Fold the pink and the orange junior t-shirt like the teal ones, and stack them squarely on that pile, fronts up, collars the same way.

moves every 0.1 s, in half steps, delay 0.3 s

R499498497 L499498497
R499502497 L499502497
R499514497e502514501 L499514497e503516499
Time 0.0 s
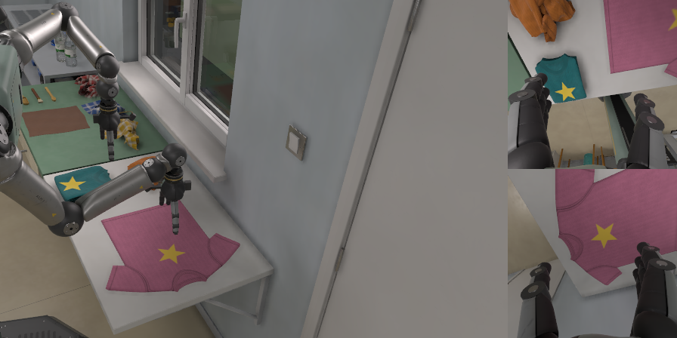C534 R461770567499600499472500596126t500425645i523574647m500574647r477574647e391741518 L394755642499600500528500404126t500576645i523426647m500426647r477426647e346654688

R497530497e502530501 L497528497e503532499
R497542497e502540501 L497540497e503542499
R499550497e500542500 L499550497e504546500
R499550497e500542500 L499550497e504546500
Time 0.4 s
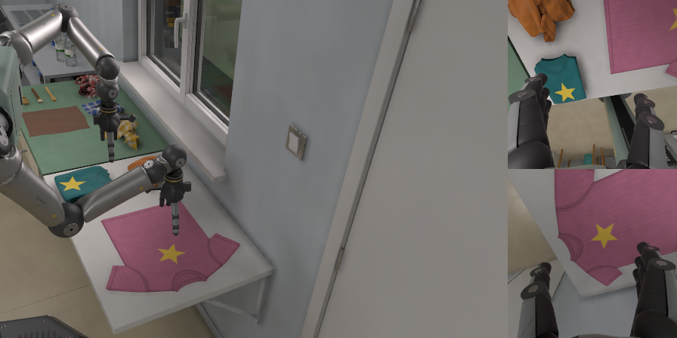C534 R461772567499600499472500596126t500425645i523574647m500574647r477574647e391742518 L394758642499600500528500404126t500576645i523426647m500426647r477426647e346655688

R499542497e502540501 L499542497e503544499
R499536497e504538501 L499536497e503540499
R499536497e503538503 L499536497e503540499
R499538497e503538503 L499538497e503540499
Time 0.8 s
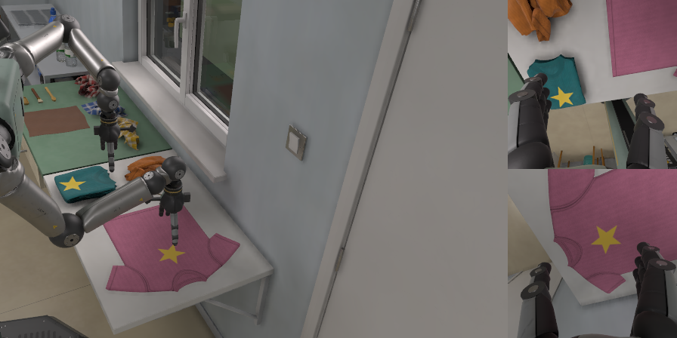C534 R460782567499600499472501596126t500425645i523574647m500574647r477574647e391751518 L394767642499600500528500404126t500576645i523426647m500426647r477426647e347665688

R499540497e502538501 L499538497e503540499
R499538497e504538501 L499536497e502540501
R499536497e504538501 L499536497e500540500
R499530497e505538504 L499532497e500538500
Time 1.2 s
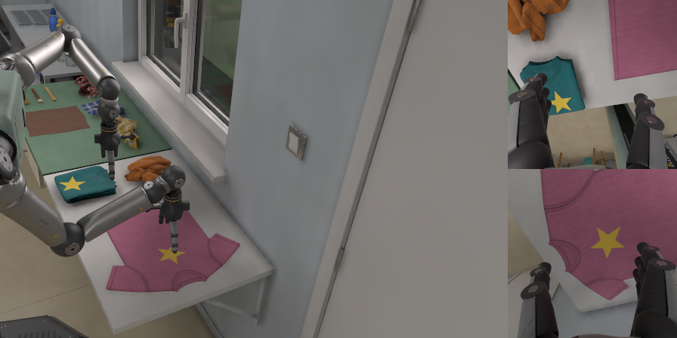C534 R461791567499600499472500596126t500425645i523574647m500574647r477574647e391760518 L394777642499600500528500404126t500576645i523426647m500426647r477426647e347674688

R499520497e505532504 L499520497e498530499
R498508499
hold
hold
